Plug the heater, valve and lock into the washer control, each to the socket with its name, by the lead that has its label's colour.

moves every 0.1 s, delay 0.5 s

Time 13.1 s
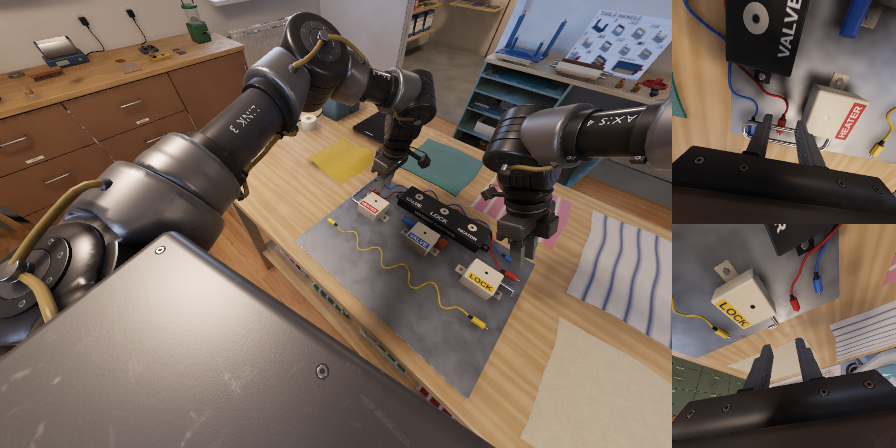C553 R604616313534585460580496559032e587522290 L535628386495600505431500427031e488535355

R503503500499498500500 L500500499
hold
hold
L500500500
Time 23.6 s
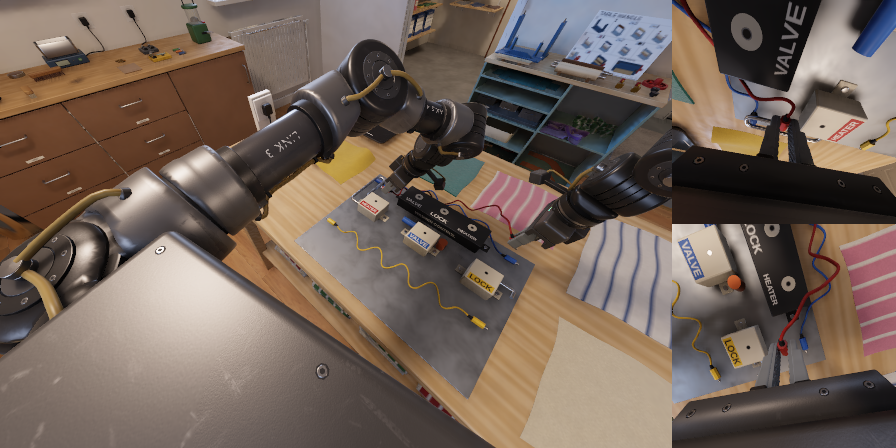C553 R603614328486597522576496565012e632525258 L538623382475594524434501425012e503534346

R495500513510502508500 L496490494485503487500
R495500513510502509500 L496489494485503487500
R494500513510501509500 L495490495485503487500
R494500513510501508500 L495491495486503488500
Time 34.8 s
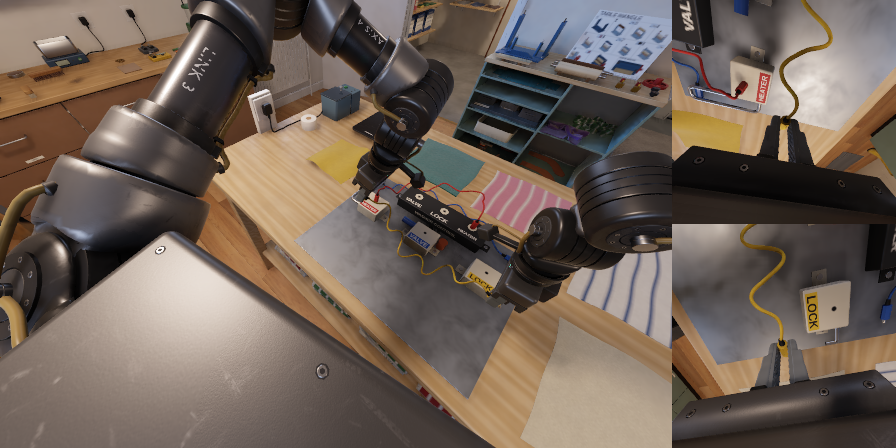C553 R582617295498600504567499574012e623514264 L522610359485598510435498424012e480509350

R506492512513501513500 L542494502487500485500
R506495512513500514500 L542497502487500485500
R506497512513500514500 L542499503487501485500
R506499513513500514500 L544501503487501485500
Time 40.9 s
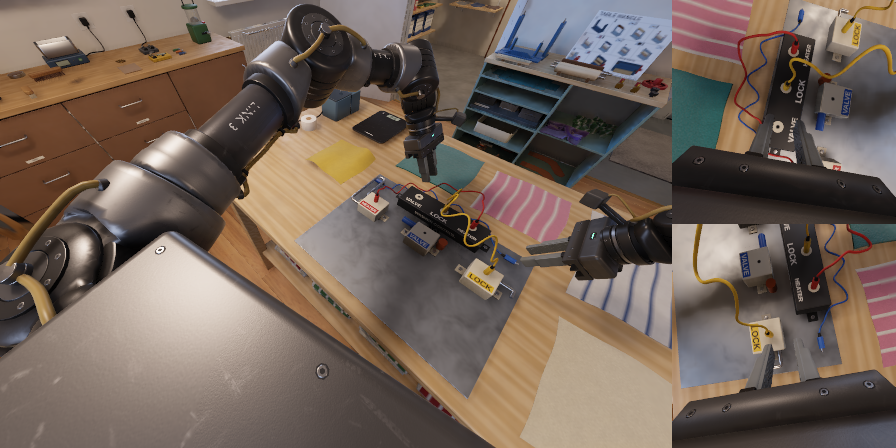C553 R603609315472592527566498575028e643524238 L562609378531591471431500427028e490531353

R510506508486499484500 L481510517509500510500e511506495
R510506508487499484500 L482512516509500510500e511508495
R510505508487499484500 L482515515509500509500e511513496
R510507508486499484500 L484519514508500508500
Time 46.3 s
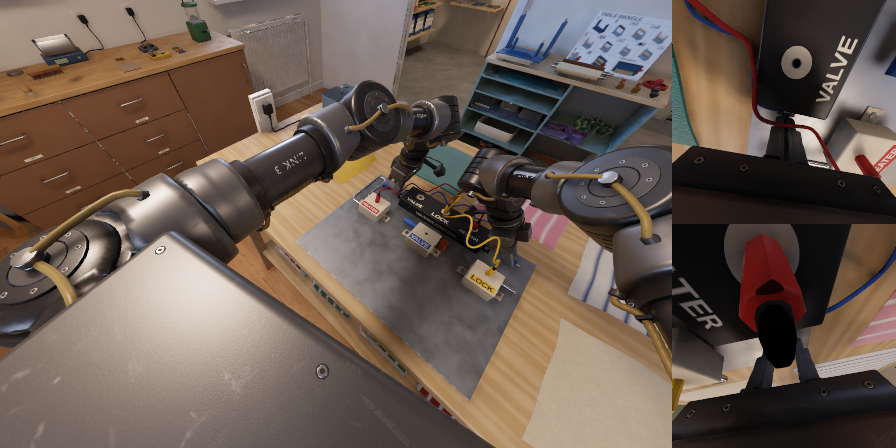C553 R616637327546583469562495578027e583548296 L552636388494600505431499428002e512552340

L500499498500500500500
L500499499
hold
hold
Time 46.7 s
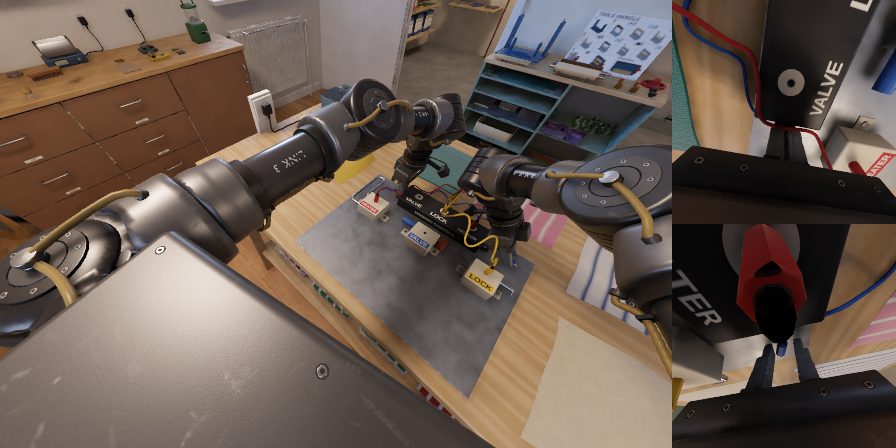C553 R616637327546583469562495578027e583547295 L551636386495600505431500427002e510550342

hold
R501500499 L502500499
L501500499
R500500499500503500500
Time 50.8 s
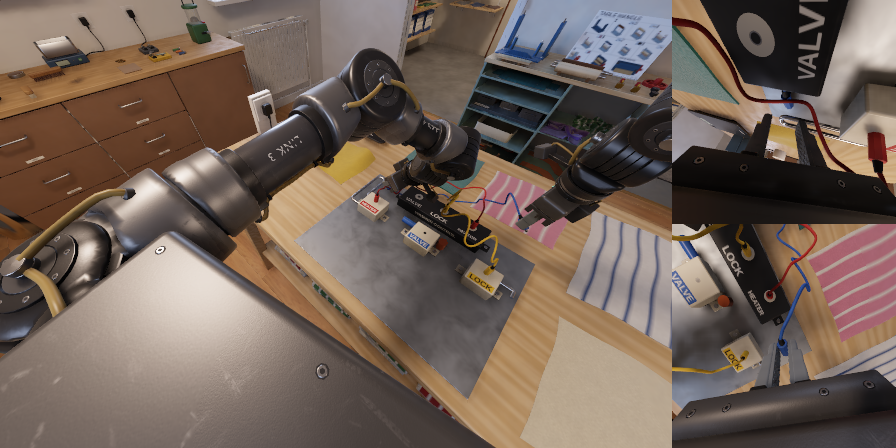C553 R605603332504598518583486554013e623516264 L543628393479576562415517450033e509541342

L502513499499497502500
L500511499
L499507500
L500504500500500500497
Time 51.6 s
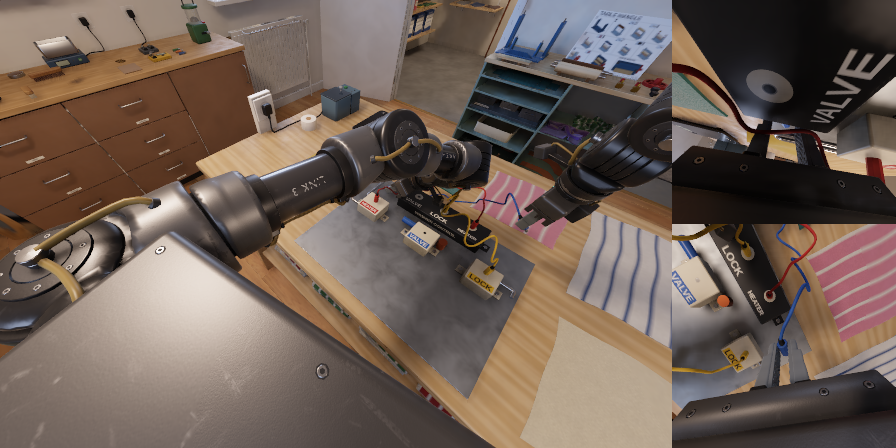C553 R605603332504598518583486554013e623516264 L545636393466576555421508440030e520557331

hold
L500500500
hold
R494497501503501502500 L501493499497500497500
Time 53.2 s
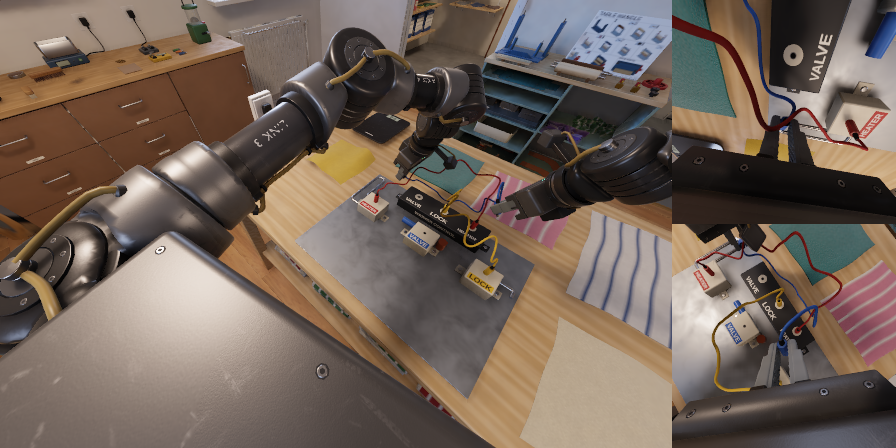C553 R585594337487586550591490541013e631519256 L549619389492597521425508435012e503536347

R468511508513503508500 L509493492483500487500
R473515506511503507500 L509494492484499487500
R480520504509502506500 L510497492484499487500
R487525502506501504500 L510499492484499487500
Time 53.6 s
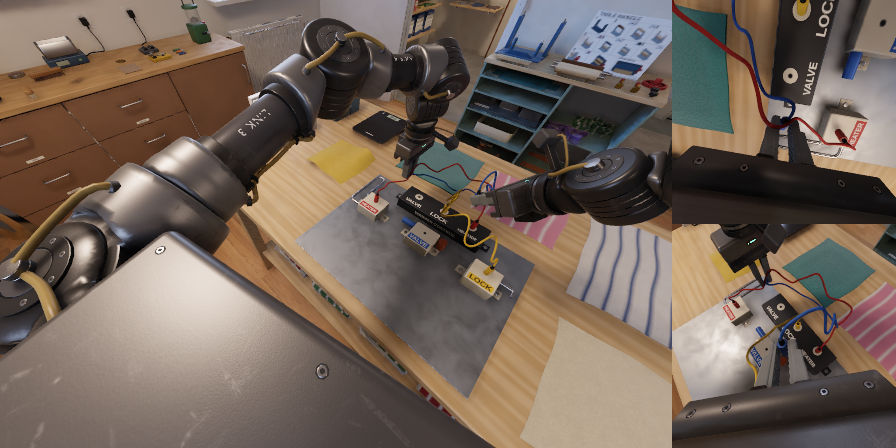C553 R572591340481572567594494534013e633524257 L553615386511599500427508432012e495535351

R494530501 L510502491484499487500
R499531501502500501500e503533499 L510503491484499487500
R500532500 L509505492483499486500
R500531500501500501500 L508508493484499487500
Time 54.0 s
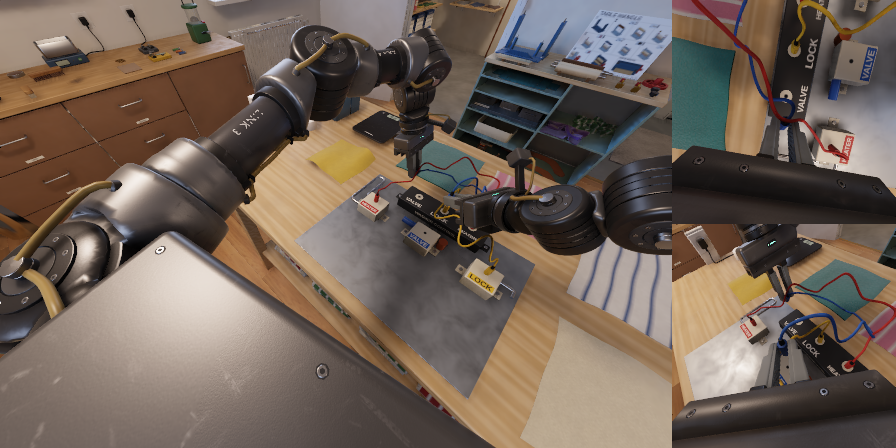C553 R561598342477558578596499529013e633537261 L557612382530592476429505430012e492539354

R500529500501501501500 L507511494486499488500
R501526499 L505516495489500491500
R500521499501500500500 L503517497492500494500
R500514500 L501515498495500496500
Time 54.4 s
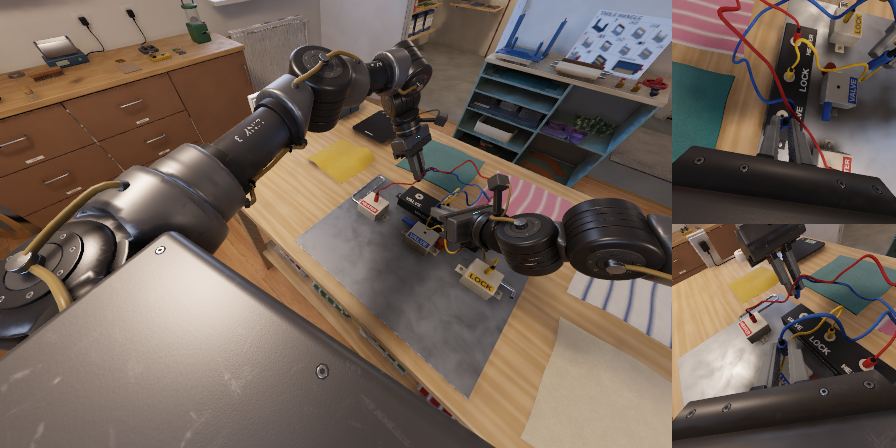C553 R560608343476556579596500529013e634550262 L561612379544580460430502428012e491545355

R500508500e499505499 L501510499
R499503499 L500506500
R499501499
hold
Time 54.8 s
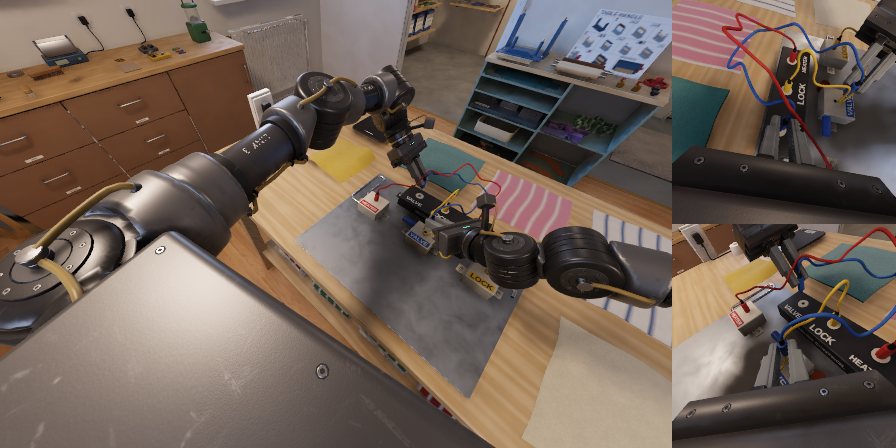C553 R560618343476555580596500528013e634561260 L563618377554567448431500428012e492555355

hold
hold
hold
hold
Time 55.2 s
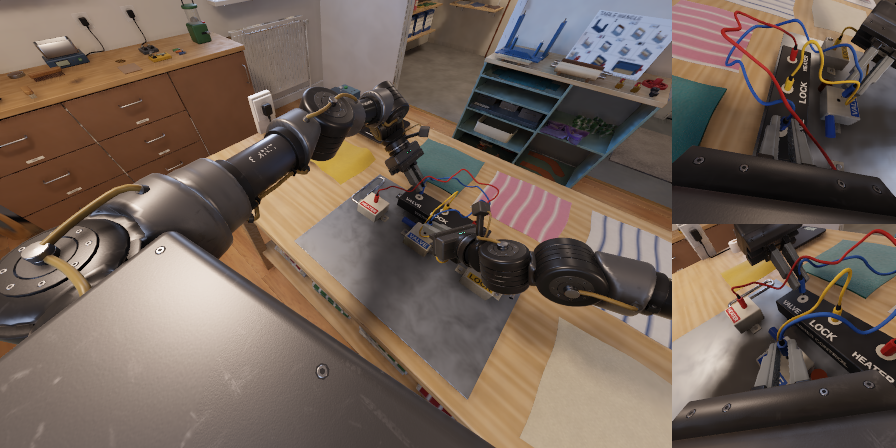C553 R560622343476555580596500529013e634564260 L563622377555565447431500428012e492559354

R500505500 L500505500
R501510500 L500510500
R501514500 L500513500
R501514500 L500513500
R501515500 L500515500501499501500
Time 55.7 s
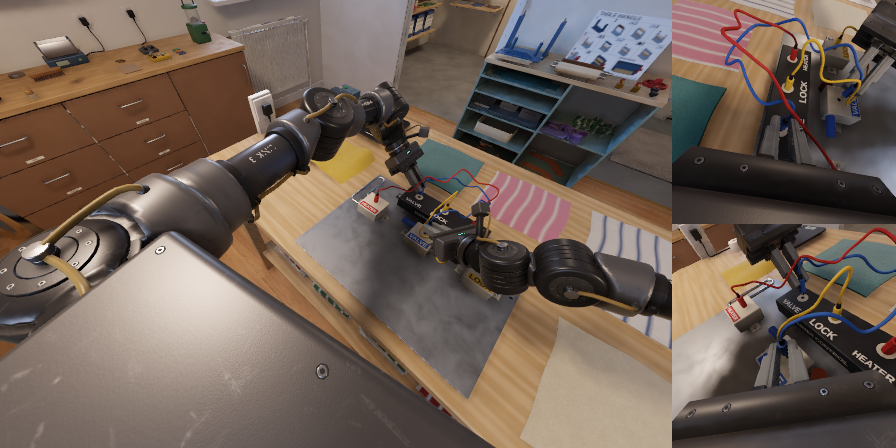C553 R560622343476555580596500529013e634564260 L563622377555565447431500428012e492559354

R501518500 L500517500
R501518500 L500517501500500502500
R501514501 L500512501
R500507500 L500507501
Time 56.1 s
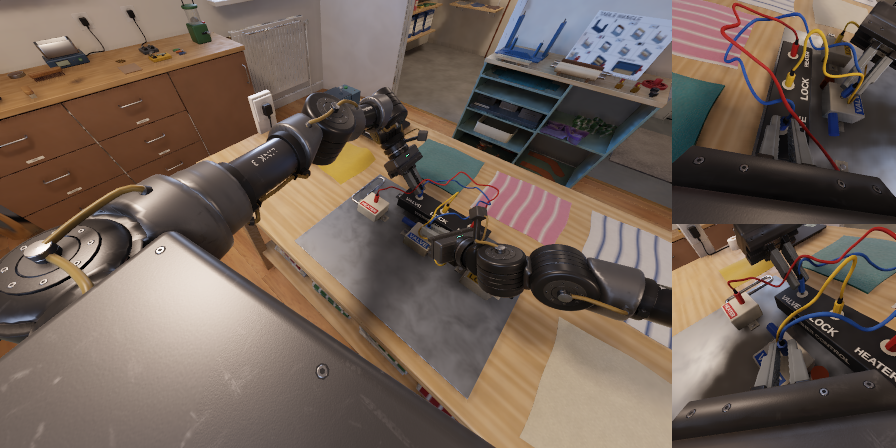C553 R560625343476554581596500529013e634568259 L563625378556564447431500428012e493561354

R501502500 L500502501
R501501500 L500501501
hold
hold
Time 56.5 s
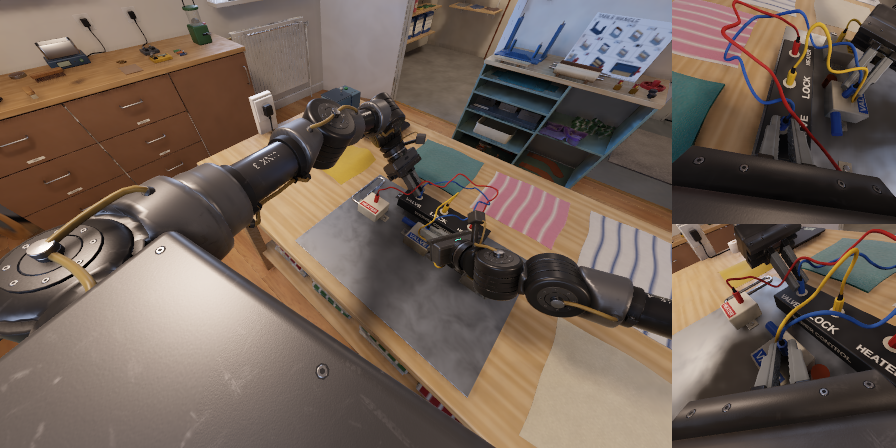C553 R561627344476552582596500528013e634571259 L563627379557564448431501427012e494563354

R500501500500500500516 L499500501501500501516
Re499497502
hold
L500500500
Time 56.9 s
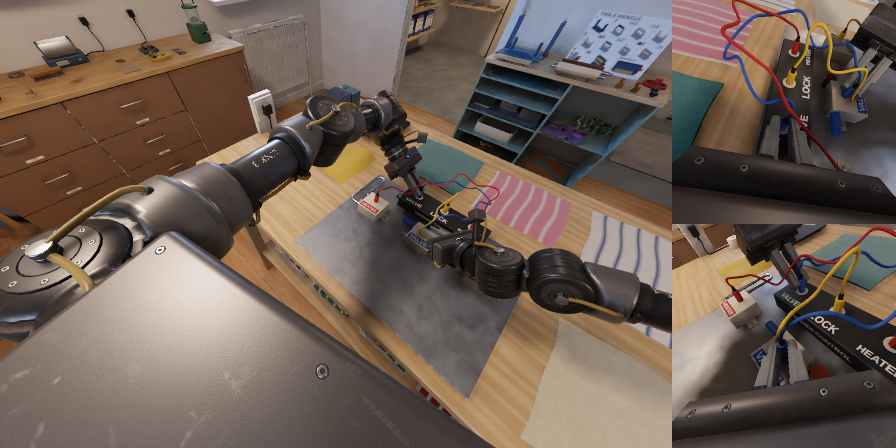C553 R560626343476554580596500529013e634569258 L563626377555564447431500428012e493562353

hold
hold
R501498498 L499498501
R503488489 L492487507
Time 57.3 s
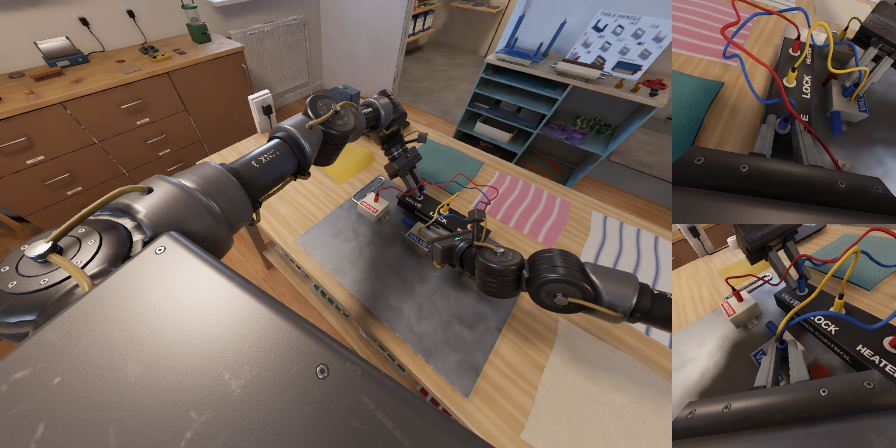C553 R560626343476554581596500529028e634568259 L563626377555565448431500428028e493561353

R506476479499501500503 L485474514500500500503
R508466472497500499500 L480462519502500502500
R507461470495500498506e509444496 L479457518504500504506
R508457470492500497500e502430499 L479452519506500506500
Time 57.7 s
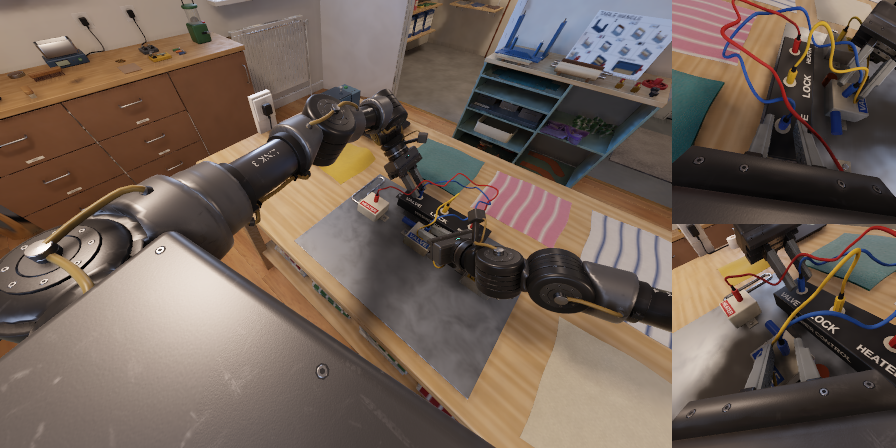C553 R560626343476554580596500529029e634568259 L563626377555565448431500428028e493561353

R508455469491500497504e497422498 L479451519506500507504
R509454469490500497500 L479450520506500507500
R510453469489500497504 L479449520507500507504
R510453469489501497500 L480449520507500507500
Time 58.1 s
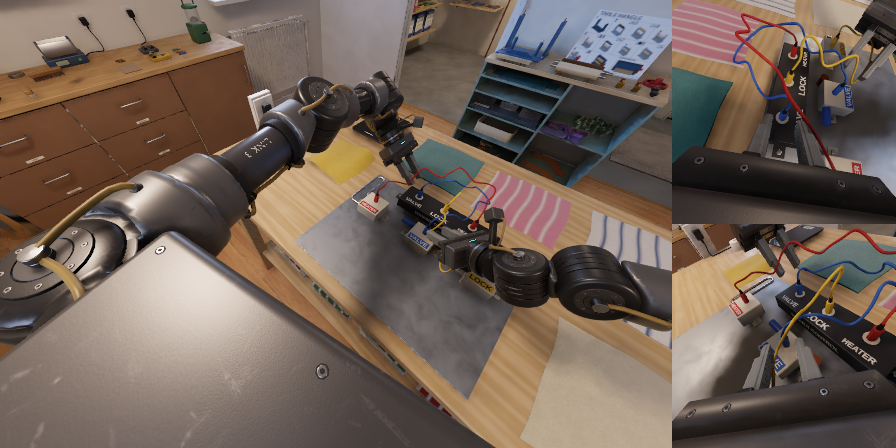C553 R563615333476557579596500529035e638556255 L556614384553568449431500427034e488551356

R509455469490501497500 L480451519507500507500
R508462474491500497500 L483459516506500506500
R507470480493500498500e493462475 L487468513504500505500e491478497
R504481487495500499500 L492481507502500503500
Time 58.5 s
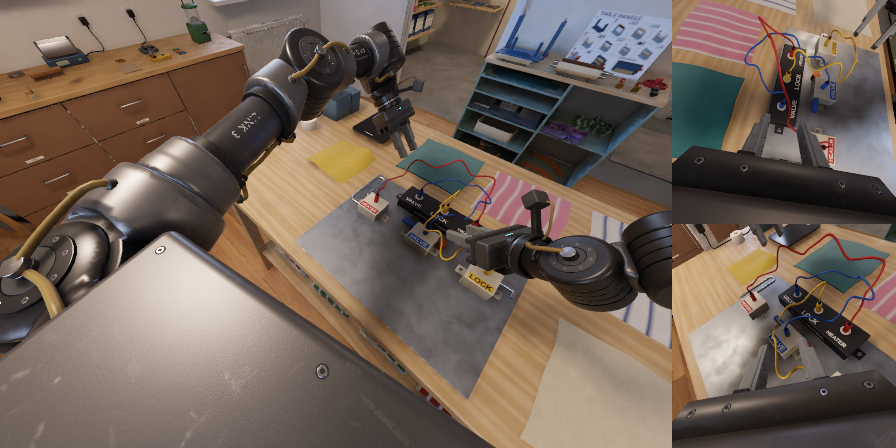C553 R567595320479568570596500529043e637526252 L547591393546578457431500427042e486535356

R502489493497500499503 L495488504501500501503
R500495497
hold
hold
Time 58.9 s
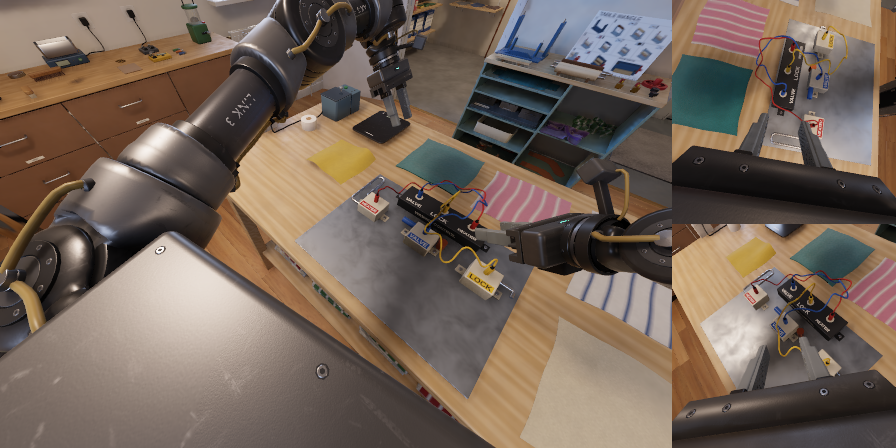C553 R570582311481575563596500528043e634507242 L541577398540584462431500427042e486524354

hold
R500500500
hold
hold
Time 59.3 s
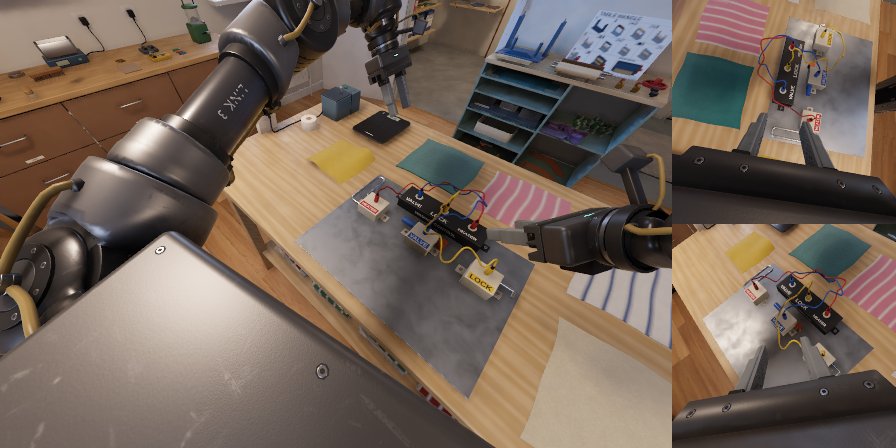C553 R570579309482577561596500528046e633503239 L540574399539584463431500427045e484522354

hold
hold
hold
hold
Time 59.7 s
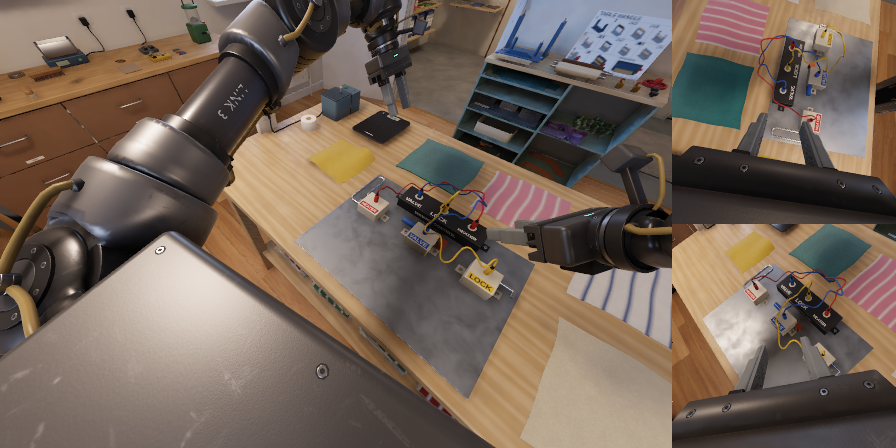C553 R570579309482577561596500529046e633503239 L540574399539584463431500427045e484522354

hold
hold
hold
hold
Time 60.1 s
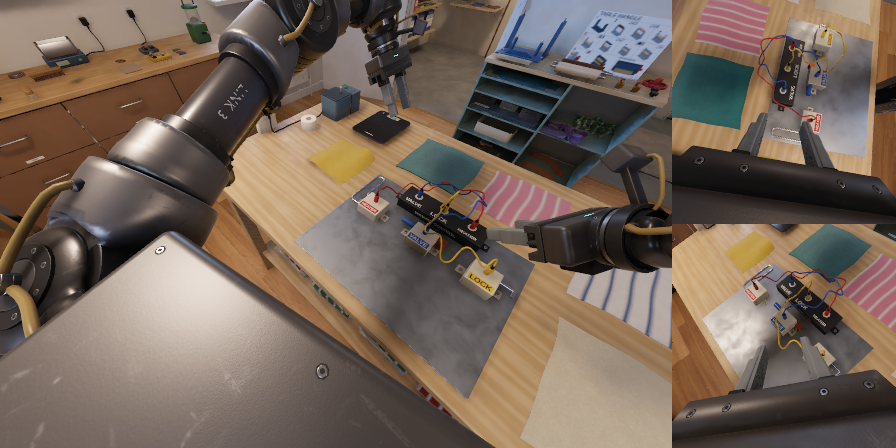C553 R570579309482577561596500529046e633503239 L540574399539584463431500427045e484522354

done
